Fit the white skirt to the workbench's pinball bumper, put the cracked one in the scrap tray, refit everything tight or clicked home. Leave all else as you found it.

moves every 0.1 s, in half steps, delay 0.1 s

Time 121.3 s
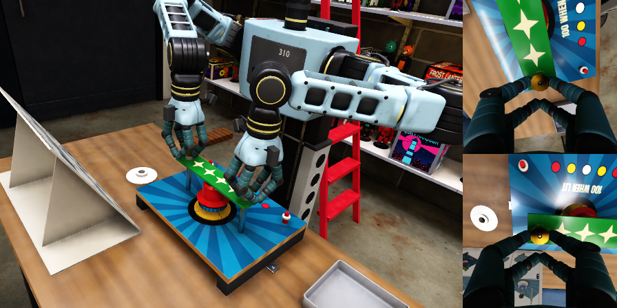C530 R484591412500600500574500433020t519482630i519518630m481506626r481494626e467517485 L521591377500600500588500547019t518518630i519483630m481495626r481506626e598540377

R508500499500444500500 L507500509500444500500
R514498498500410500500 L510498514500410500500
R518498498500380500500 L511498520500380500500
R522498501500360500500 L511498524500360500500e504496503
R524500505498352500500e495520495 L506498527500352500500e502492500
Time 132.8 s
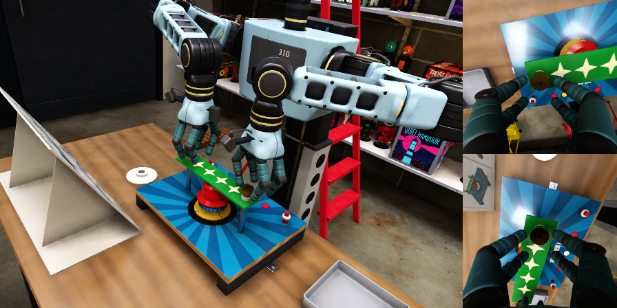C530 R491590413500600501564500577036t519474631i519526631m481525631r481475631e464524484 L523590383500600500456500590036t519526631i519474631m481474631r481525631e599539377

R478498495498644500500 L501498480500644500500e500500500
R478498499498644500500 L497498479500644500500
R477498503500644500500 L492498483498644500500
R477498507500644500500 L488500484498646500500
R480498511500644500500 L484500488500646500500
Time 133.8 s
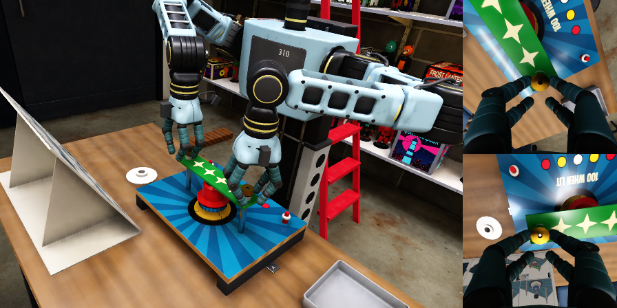C530 R483590413500600500558500419021t519482632i519519632m481516631r481484631e467516486 L520590376500600500598500520022t519519632i519481632m481484631r481516631e597540376

Rt500517492i500475488m500479489r500521489 Lt500484492i500526487m500520489r500479489
R499498504t500518492i500475488m500481490r500519490 Lt500483493i500526487m500519490r500481490
Rt500519493i500474488m500486493r500514493 Lt500481493i500527487m500514493r500486493
hold
Rt500518493
Lt500482493
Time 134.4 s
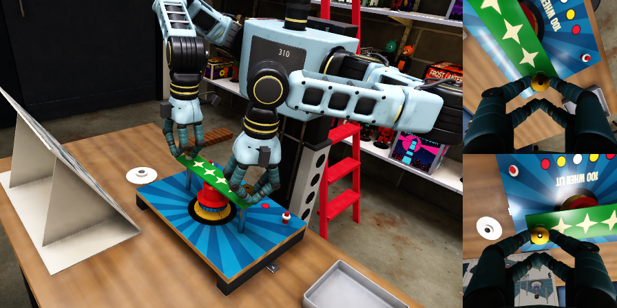C530 R483591413500600500558500419019t519483631i519518631m481505627r481494627e467516486 L520591376500600501598500520019t518518630i519483631m481494626r481505626e597540376

R501496504 L499496504
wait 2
R506496499500452500500 L507496507500452500500
R513496494500406500500 L515496510500404500500
R519496493500368500500 L518496515500368500500
R521496495500358500500 L518496519500358500500
R524496499500356500500e499520490 L513496522500356500500e510494501
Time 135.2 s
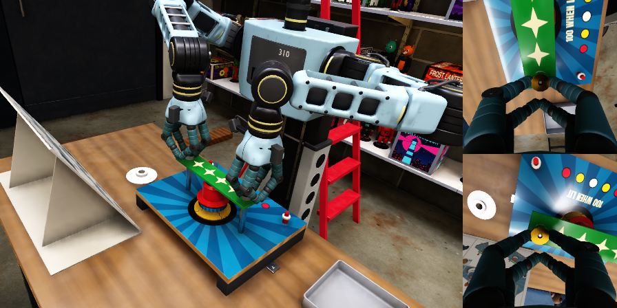C530 R485590411500600500591500459019t519483631i519518631m481505627r481494627e466519485 L522591377500600500574500567019t518518630i519483631m481494626r481505626e599541377

R524496505500356500500e499518492 L511496526500354500500e506492501
R523496511500356500500e497516495 L504494527500354500500e500492498
R522496515500354500500 L500496528500354500500e496496499
R520496519500354500500 L494496527500354500500e488496498
R515496522500354500500 L490496527500356500500e486494498
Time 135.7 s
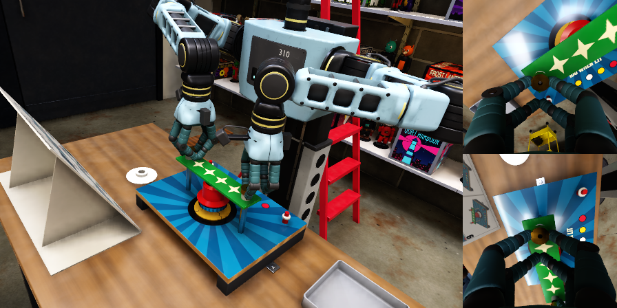C530 R490590412500600500579500561019t519483631i519518631m481505627r481494627e465522484 L524591381500600500476500597019t518518630i519483631m481494626r481505626e600540377

R511496526500356500500 L485496522500356500500e482494498
R506496527500356500500 L481496520500356500500i500528486e478494497
R500496528500356500500 L480496515500354502500e480496497
R494496527500356500500 L476496511500354502500e478496497
R490496527500356500500 L477496507500356502500e476492499
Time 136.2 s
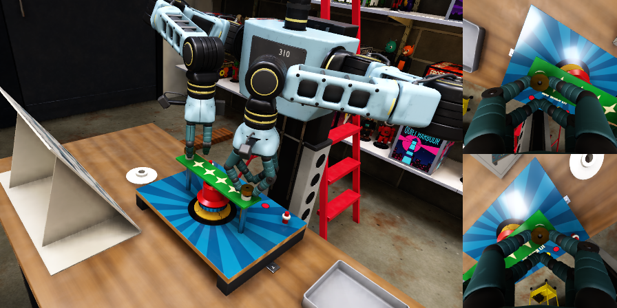C530 R492590416500600500484500599019t519483631i519518631m481505627r481494627e461526486 L520590385500600500403500525019t518518630i519482631m481494626r481505626e596538377

R487496524500356500500 L476496501500356500500
R481496520500356500500i500473487 L478496497500356500500
R479496517500356500500 L479496493500354500500
R476496511500356500500 L484496488498354500500
R475496507498354500500 L486496484498356500500e486494500
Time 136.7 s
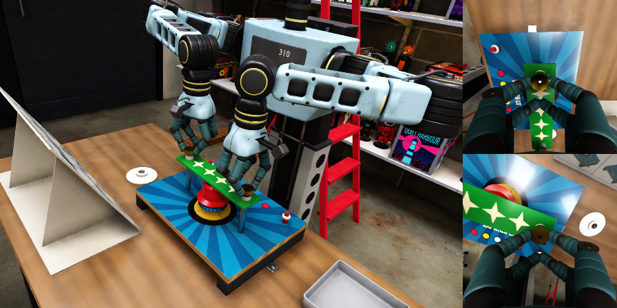C530 R489590420500600501406500533019t519483631i519518631m481505627r481494627e456530489 L516590384500600501432501427019t519518630i519483631m481494626r481505626e592537376

R476496501498354500500 L490496483498356500500e492490501
R476496497498356500500 L495494481498356500500
R479496491500356500500 L500494482500354500500
R482496487500356500500 L504496482500354500500
R486496484498354500500 L510496483498354500500
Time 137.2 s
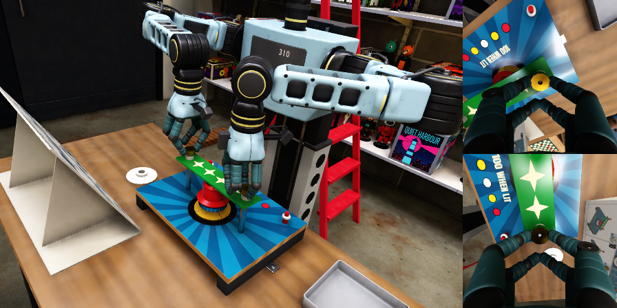C530 R484590419500600501426501433019t519483631i519518631m481505627r481494627e455534490 L515590379500600501531500405019t519518631i519483631m481494626r481505626e591536376

R490496485498362500500t500514495i500479491m500490495r500510495e510504485 L514496488498362500500t500487495i500522490m500510495r500490495
R495496489498402500500t500505499i500493498m500496499r500503499e507502491 L511494493498402500500t500495499i500508498m500503499r500497499
Rt500499500i500501500m500501500r500499500 L506496497500448500500t500501500i500499500m500499500r500501500
Rt500497500i500503500m500503500r500497500 L502496500t500503500i500496500m500497500r500503500
R499498504t500495500i500505500m500505500r500495500 Lt500504500i500495500m500495500r500505500
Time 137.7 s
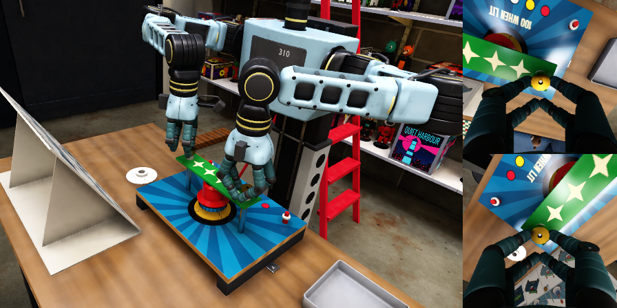C530 R483590416500600500491500400022t519481631i519520631m481507627r481493627e456535488 L517590377500600500588500452023t519520631i519482632m481493627r481507627e593536376

Rt500492499i500508499m500513502r500487502 Lt500507499i500492499m500488502r500513502
R501500504500508500500t500495500i500506500m500514503r500486503 L499498504500508500500t500506500i500494500m500486504r500514504
R503500510500546500500i500502500m500513503r500488503 L495498507500548500500t500502500m500488503r500513503
R506498517500592500500r500492502 L490498515500594500500i500499500m500492502e486494500
R509498521500628500500m500505501r500495501 L487500520500628500500m500495501r500505501
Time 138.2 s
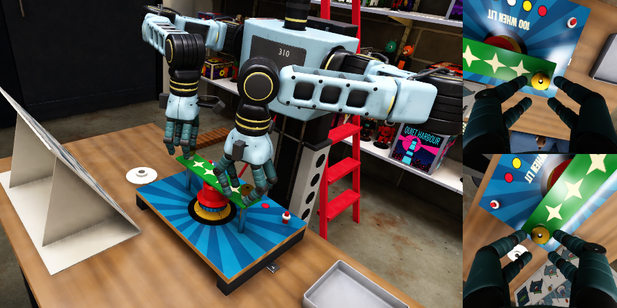C530 R483590417500600500478500402036t519474631i519526631m481522630r481479630e456535488 L516590377500600501580500441037t519527631i519474631m481479630r481521630e593536376

R513498522500642500500 L489498523500642500500t500499500
R518498519500644500500 L493498525500644500500
R520498515500646500500e501482504 L498498526500644500500
R523500511500644500500e506480499 L503500525500644502500r500501500
R522498505500646500500 L507498523500644502500
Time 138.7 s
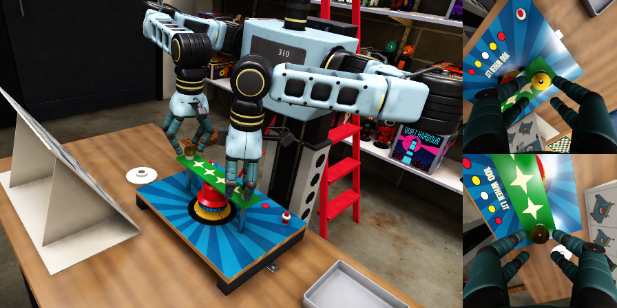C530 R486590420500600500405500469035t519474631i519525631m481525631r481475631e455533490 L515590381501600500490500401035t519526631i519474631m481475631r481525631e591537376

R522500501500644500500 L513498522500646500500
R521498495500644500500 L515498520500646500500e508498501
R521498491500644500500 L520498517500644500500
R518498488500646500500 L521498511500644500500
R514498486500646502500 L523498507500644500500
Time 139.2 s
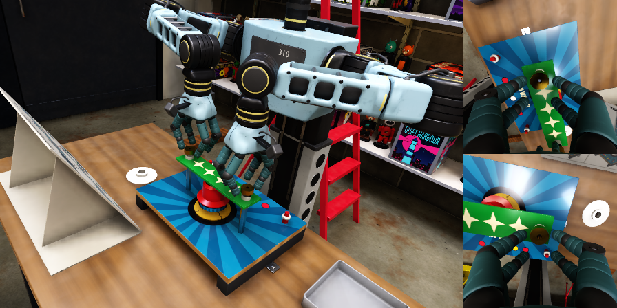C530 R490590419500600500427500569035t519474631i519525631m481525631r481475631e457529488 L517590385500600500408500462035t519526631i519474631m481475631r481525631e593537376

R508500483500644502500 L524498503500644500500
R505500480500644500500 L523498497500644500500
R499498480498644500500e522482485 L521500493500644500500e520504503
R495498481498646500500 L518500488500646500500e518502502
R490498483500644502500 L514500486500646500500e514502502
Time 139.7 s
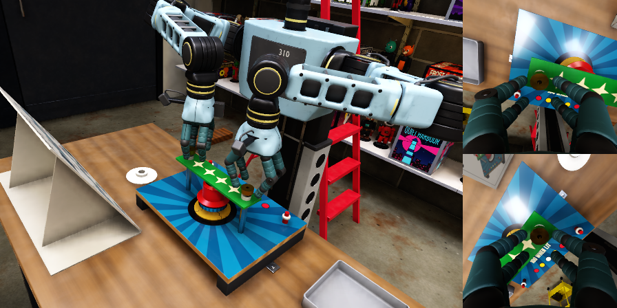C530 R492590414500600500526500597035t519474631i519525631m481525631r481475631e462526485 L522590384500600500422500563035t519526631i519474631m481475631r481526631e598539377

R486498486500644500500 L510498483500644500500e508504501
R481498489500644500500 L507498481500644500500e504504501
R479498493498644500500 L501498480500644500500
R478498499500644500500 L496498481500646500500
R477498503500644500500 L490498483500646500500
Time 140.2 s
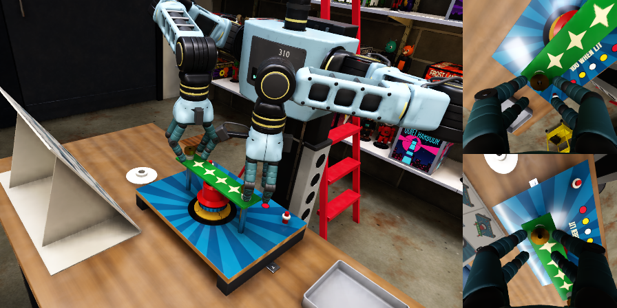C530 R488590411500600500597500523035t519474631i519525631m481525631r481475631e465522484 L524590380500600500518500598035t519526631i519474631m481475631r481526631e600540377

R477498507500646500500 L488498484500646500500
R480498511500646502500 L484498488500644500500e480496497
R482498516500636500500t500506500i500494500m500495500r500505500 L481498491500636500500t500494500i500506500m500505500r500494500
R488498515500596500500t500512500i500488500m500489500r500511500 L486498496498596502500t500488500i500512500m500511500r500488500
R495500509500550500500t500509500i500492500m500492500r500508500 L492498499498552502500t500493500i500506500m500506500r500494500
